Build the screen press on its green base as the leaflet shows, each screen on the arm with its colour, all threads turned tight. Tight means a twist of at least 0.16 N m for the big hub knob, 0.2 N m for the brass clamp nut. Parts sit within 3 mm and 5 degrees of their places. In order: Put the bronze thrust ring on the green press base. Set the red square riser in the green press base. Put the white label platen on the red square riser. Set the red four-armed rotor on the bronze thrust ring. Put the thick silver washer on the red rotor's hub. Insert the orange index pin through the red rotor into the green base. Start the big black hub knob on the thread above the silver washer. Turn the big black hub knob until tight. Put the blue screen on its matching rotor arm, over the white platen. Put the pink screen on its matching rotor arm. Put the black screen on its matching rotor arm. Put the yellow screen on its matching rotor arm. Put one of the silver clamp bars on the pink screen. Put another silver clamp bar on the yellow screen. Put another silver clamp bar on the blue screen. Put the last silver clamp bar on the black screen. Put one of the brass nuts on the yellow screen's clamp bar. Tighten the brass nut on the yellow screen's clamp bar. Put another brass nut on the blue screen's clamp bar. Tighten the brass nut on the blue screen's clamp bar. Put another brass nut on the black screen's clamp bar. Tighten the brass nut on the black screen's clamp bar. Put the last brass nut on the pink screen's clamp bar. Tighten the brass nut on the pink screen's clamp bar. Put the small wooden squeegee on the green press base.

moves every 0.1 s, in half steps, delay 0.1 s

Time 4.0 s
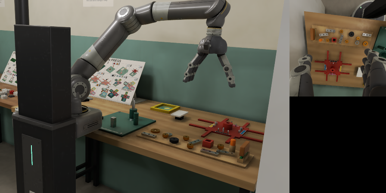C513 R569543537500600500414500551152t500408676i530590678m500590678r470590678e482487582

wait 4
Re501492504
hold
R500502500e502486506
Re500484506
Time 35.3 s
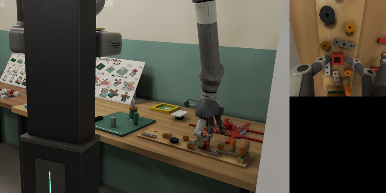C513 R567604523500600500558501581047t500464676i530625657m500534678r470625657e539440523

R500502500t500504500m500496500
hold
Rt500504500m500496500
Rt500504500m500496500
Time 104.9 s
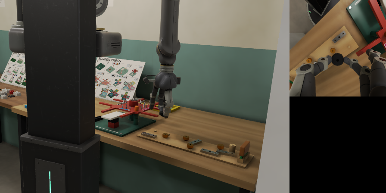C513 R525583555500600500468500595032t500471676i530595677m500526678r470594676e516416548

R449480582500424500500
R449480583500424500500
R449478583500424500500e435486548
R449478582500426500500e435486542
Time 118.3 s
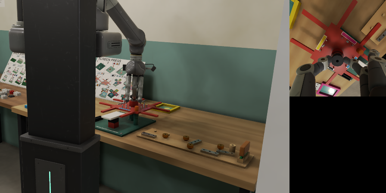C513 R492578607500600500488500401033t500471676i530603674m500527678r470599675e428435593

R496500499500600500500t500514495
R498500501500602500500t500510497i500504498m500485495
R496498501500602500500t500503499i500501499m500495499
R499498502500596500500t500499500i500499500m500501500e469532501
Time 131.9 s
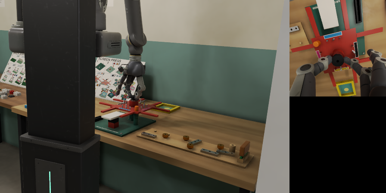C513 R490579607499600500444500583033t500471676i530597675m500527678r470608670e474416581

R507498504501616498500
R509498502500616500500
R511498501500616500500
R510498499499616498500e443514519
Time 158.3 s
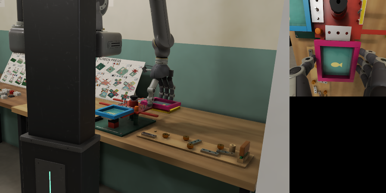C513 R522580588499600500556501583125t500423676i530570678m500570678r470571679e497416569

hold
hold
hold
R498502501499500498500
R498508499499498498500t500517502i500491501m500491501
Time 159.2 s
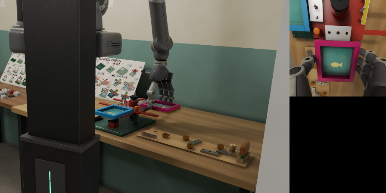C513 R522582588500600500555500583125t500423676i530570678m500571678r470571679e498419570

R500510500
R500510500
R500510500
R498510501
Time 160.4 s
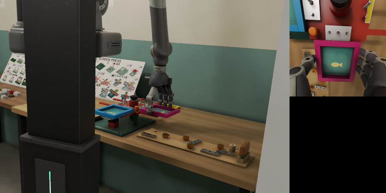C513 R521588588500600500556500583125t500423676i530571678m500571678r470571679e501424572

R500502500t500512502i500494501m500494501r500494501
Rt500503500i500498500m500498500r500498500
Rt500499500i500501500m500501500r500501500
Rt500498500i500502500m500502500r500502500
Rt500497500i500504500m500503500r500504500
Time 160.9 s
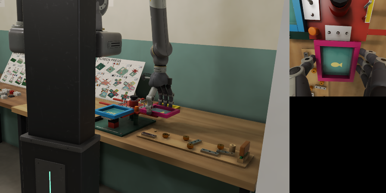C513 R521588588500600500556500583127t500421676i530571678m500571678r470572678e501424572

Rt500497500i500505500m500505500r500505500
Ri500506500m500506500r500505500
Rt500499500
Rt500501501
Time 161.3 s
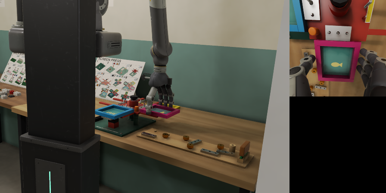C513 R521588588500600500556500583136t500418675i530577678m500577678r470577679e501424572

hold
R500494500t500501500
R500476500
R500458500
R499454498
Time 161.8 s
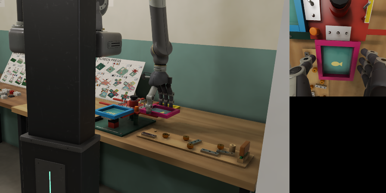C513 R521586588500600500556500583137t500419676i530579678m500579678r470578679e500422572

R499462498
R500480500r500501499
hold
hold
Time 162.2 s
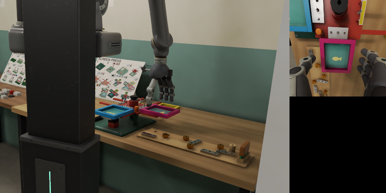C513 R521578588500600500556500583137t500419676i530579678m500579678r470578678e496416569

hold
B501500500
B509500500
B524500500
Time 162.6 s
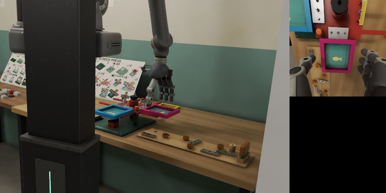C513 R521578588500600500556500583137t500419676i530579678m500579678r470579678e496416569

B538500500
B548500500
B554500499
B555500499
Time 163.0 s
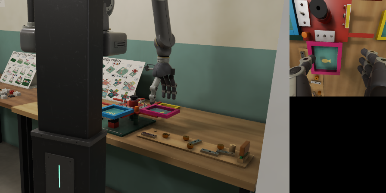C513 R526579602500600500556500583137t500419676i530579678m500579678r470579678e501416583

B550500500
B540500500
B527500500
B512500500
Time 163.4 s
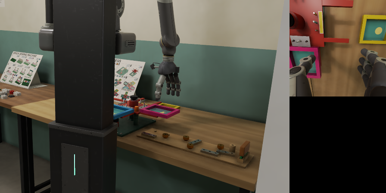C513 R534579623500600500556500583137t500419676i530579678m500579678r470579678e508416604

hold
hold
hold
hold
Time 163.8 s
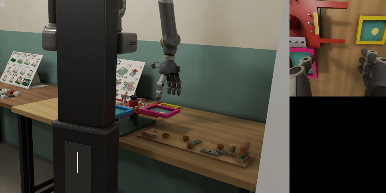C513 R535578625500600500556500583137t500419676i530579678m500579678r470579678e509416607

hold
hold
R479480512500494500500t500498500i500502500m500502500r500502500
R454466528500488500500
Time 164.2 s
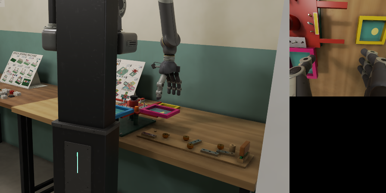C513 R535578625500600500556500583137t500419676i530579678m500579678r470579678e509416607

R429478541500482500500m500502500
R414500550500478500500
R410512555500478500500
R408514556500478500500
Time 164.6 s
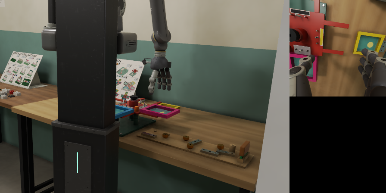C513 R520574633500600500545500589141t500417676i530581678m500581678r470581678e498412610

R407512554500478500500
R407512554500478500500
R408514556500478500500
R410514555500478500500
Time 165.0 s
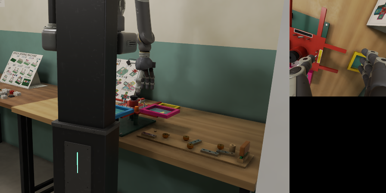C513 R500577645500600500529500596142t500417676i530581678m500581678r470581678e484415618

R409514553500478500500
R409514553501478502500
R408512556502478501500
R409512553500478500500
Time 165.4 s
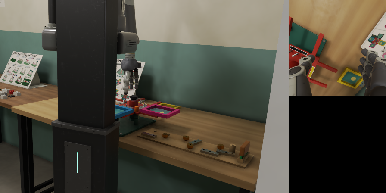C513 R479581658500600500512500599142t500417676i530581678m500581678r470581678e469419624

R407514554500478500500
R407514554502478499500
R410514555502478501500
R410514555501478502500
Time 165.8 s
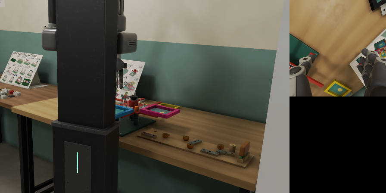C513 R459584669501600500495500600142t500417676i530581678m500581678r470581678e454425628

R410512555500478500500
R407512554502478499500e440538507
R409514553502478501500e443542506
R409514553501478502500e454546507
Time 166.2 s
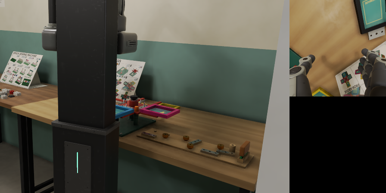C513 R438587681500600499478501598141t500417676i530581678m500581678r470581678e441433630

R409514553500478500500
R408514556502478499500
R407514554502478501500
R409514553502478501500
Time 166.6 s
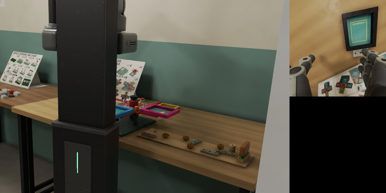C513 R418590693501600499462501593141t500417676i530581678m500581678r470581678e431445631

R415520552502478501500
R422526548502480501500
R447534532502486501500
R473536516502492501500
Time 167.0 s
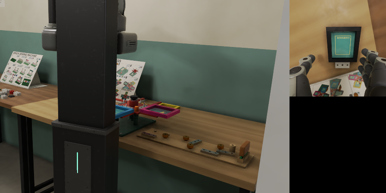C513 R398594704500600499447501585141t500417676i530581678m500581678r470581678e424463633

R493524506
R501508502501498502500
R500500500
hold
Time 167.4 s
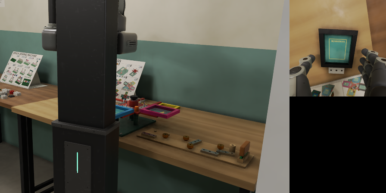C513 R395600707500600500444500583141t500417676i530581678m500581678r470581678e423471633

R502502499
R501520498
R499540496
R499542498502500499500
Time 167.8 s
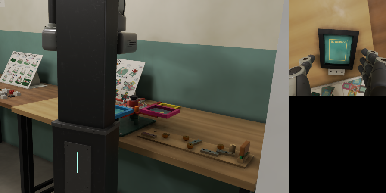C513 R395603706500600500444500583141t500417676i530581678m500581678r470581678e423472633

R500532500
R500516500
hold
hold
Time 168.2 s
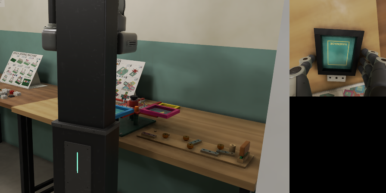C513 R395609706500600500444500583141t500417676i530581678m500581678r470581678e423479633

Rt500506500i500496500m500496500r500495500
Ri500489500m500489500r500494500
Rt500505500i500495500r500494500
Ri500495500m500496500r500494500
Rt500500501i500498500r500498501
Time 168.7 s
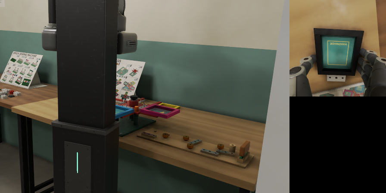C513 R395608706500600501444499583128t500422676i530573678m500573678r470575678e423479633

Rt500509503i500494501m500496501r500495502
Rt500518504i500491502m500491502r500491502
Rt500520503i500490502m500490502r500490502
Rt500521502i500488501m500488501r500488501
R500498500
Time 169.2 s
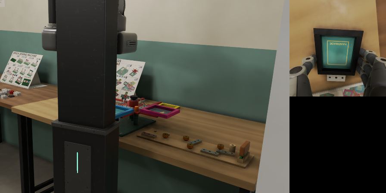C513 R395608706500600500444500583125t500424677i530572679m500572679r470572679e423479633

R500492500i500488501
R500484500
R500478500
R500476500
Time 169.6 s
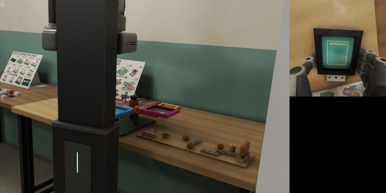C513 R395606706500600501444499583124t500423677i530571678m500571679r470571679e423477633

R500476500
R501482502
hold
hold
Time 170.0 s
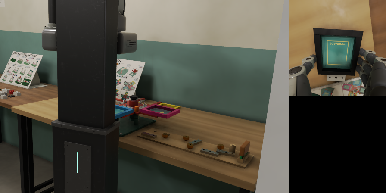C513 R395602706500600501444499583124t500423677i530571678m500571679r470571679e423472633

hold
R514472483500510500500
R529448464500520500500
R545446445500526500500
R557464429498530499500
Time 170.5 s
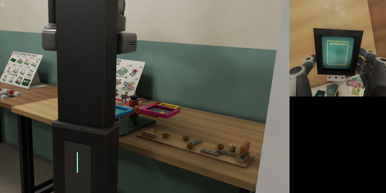C513 R398597703500600501450499587124t500423677i530571678m500571679r470571679e423462632

R564474425498532499500
R567474422498534501500
R570474417498534501500
R570474417498534499500
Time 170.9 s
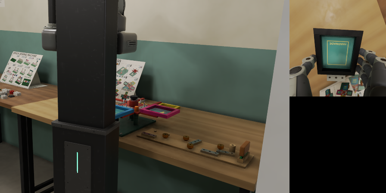C513 R411591687500600501473499596124t500423677i530571678m500571679r470571679e426442629

R568476418498534499500
R568476418498534499500
R570476417498534501500
R568474418498534501500
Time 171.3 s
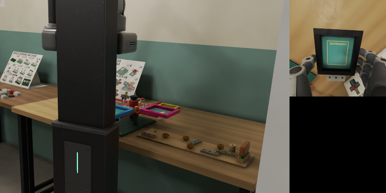C513 R427585668500600501499499600124t500423677i530571678m500571679r470571679e432427624

R568476418498534499500
R568476420498534499500
R568476420498534501500
R568476418498534501500
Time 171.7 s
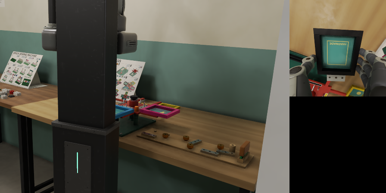C513 R442580650500600501526499597124t500423677i530571678m500571679r470571679e442417620

R568480418498532501500
R565486421498532501500
R550506442498526501500
R530526466498516501500
